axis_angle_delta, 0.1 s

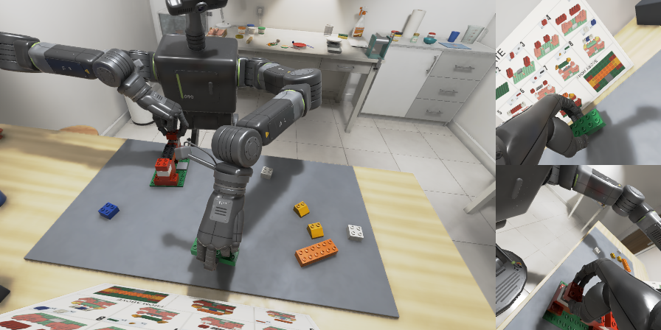R 369 -44 105, 0 0 -100, -2 100 0, 27, tips 14 26 124, 23 67 125, 6 67 125, -10 43 56, -22 42 51. L 731 127 72, 0 0 -100, -97 23 0, 27, tips 15 -26 124, 24 -68 126, 7 -68 125, -10 -43 56, -22 -42 51. Base. Camera 965 172 525, -74 3 -68, -1 100 5

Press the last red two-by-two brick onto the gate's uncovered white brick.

right position: 0.0 0.0 -0.6; rotation: -0.21 0.64 -0.74 0.1; gripper: 1.2; thumb: 0.1 1.5 -0.3; index: -0.1 -0.8 -0.2; middle: 0.0 -0.8 -0.2; ring: 0.0 0.0 0.0; little: 0.0 0.0 0.0
left position: 0.0 0.0 0.0; gripper: 1.2; thumb: 0.2 -1.7 -0.4; index: -0.1 1.0 -0.2; middle: 0.0 0.7 -0.2; ring: 0.0 0.0 0.0; little: 0.0 0.0 0.0
base: 0.0 0.0 0.0
